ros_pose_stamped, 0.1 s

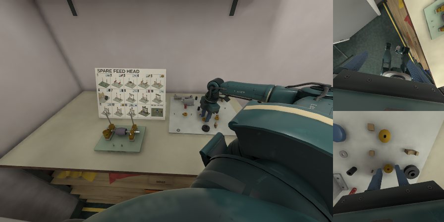R 296 -551 876, 2 1 -100, -90 44 -1, 36. L 305 177 1164, 0 0 -100, 0 -100 0, 110. Base. Head -42 40. Camera 92 -57 1330, 57 -51 -64, -67 -74 0
right_pose: {position: {x: 0.2964, y: -0.5512, z: 0.8760}, orientation: {x: -0.529, y: 0.848, z: 0.000, w: 0.010}}
right_gripper: {position: 0.0364}
left_pose: {position: {x: 0.3050, y: 0.1773, z: 1.1645}, orientation: {x: 1.000, y: 0.001, z: 0.000, w: 0.001}}
left_gripper: {position: 0.1100}
base: {forward: 0.0000, left: 0.0000, turn_left: 0.000}
head: {pan: -0.735, tilt: 0.697}

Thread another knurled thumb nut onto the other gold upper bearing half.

right_pose: {position: {x: 0.2964, y: -0.5512, z: 0.8670}, orientation: {x: -0.522, y: 0.853, z: 0.000, w: 0.010}}
head: {pan: -0.732, tilt: 0.698}
